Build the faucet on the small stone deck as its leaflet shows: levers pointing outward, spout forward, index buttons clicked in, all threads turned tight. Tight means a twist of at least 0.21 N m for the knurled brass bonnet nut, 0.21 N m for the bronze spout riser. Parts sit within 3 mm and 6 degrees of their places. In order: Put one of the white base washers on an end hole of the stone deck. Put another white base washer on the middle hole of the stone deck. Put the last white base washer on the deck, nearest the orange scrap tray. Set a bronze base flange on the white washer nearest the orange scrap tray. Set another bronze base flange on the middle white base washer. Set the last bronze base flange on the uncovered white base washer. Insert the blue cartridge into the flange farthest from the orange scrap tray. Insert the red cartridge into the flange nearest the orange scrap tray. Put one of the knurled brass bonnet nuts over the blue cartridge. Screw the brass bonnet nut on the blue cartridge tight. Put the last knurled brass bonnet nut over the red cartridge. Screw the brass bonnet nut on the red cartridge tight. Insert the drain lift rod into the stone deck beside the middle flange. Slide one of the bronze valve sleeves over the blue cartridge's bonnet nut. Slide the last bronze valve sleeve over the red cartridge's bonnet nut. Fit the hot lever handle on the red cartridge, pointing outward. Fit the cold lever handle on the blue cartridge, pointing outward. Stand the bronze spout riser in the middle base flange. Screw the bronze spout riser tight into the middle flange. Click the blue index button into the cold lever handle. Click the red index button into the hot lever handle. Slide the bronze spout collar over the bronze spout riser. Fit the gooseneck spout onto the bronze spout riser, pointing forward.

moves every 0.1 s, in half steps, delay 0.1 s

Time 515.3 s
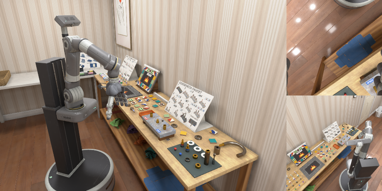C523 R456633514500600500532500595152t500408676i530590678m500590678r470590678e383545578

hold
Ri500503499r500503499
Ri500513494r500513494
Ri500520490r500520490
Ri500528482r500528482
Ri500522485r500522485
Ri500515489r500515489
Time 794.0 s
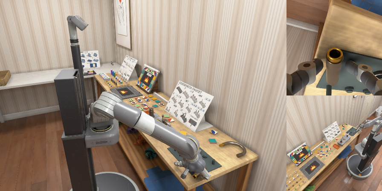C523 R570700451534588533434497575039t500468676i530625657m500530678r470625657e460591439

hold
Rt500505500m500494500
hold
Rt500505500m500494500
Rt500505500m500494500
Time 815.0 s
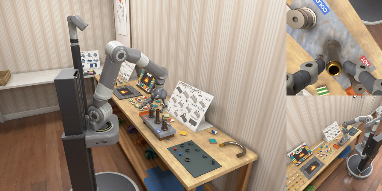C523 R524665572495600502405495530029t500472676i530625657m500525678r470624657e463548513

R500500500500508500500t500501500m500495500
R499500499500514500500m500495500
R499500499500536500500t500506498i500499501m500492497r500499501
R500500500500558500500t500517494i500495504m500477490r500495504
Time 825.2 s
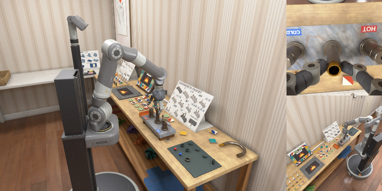C523 R524666572499600504475495597020t500476675i530611668m500520677r470614666e456546519

R500498500500594500500r500492505
R500498500500592500500i500501499r500492505
R501498501500590500500r500492505
R501498501501590499500r500492504
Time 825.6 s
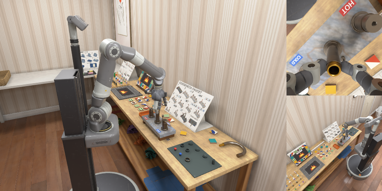C523 R524666572502600504546496589020t500476675i530605672m500520677r470604672e454546521

R501498501501590499500
R501498501500590500500
R501498501500590500500r500497501
R501498501500592500500
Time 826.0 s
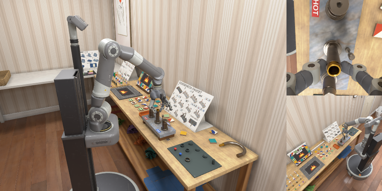C523 R524666572504600502592495539020t500476675i530603674m500519677r470596676e452545522

R501498501500592500500
R501498501500590500500
R501498501500592500500
R501498501500594500500e508502500
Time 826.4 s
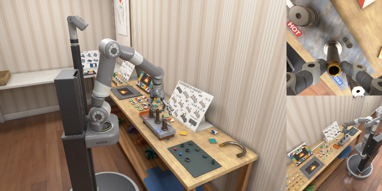C523 R524666572504600499595496470020t500476675i530603674m500520677r470594676e453546524

R503498500499596499500
R501498499499596499500
R500498500500596500500
R501498499500598500500
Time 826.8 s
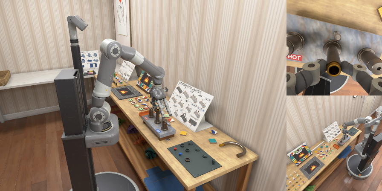C523 R524666572502600496550495413020t500476675i530603674m500520677r470594676e454546525

R501498499500598500500
R501498499500600500500
R501498499500602500500
R500498500499602499500
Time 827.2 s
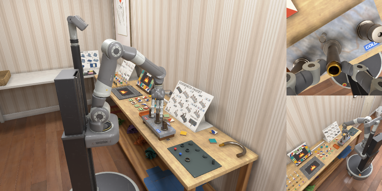C523 R524666572498600496476496403020t500476675i530603674m500520677r470594676e455547526

R500498500499592499500
R501498499500576500500
R501498499500546500500
R501498499500516500500
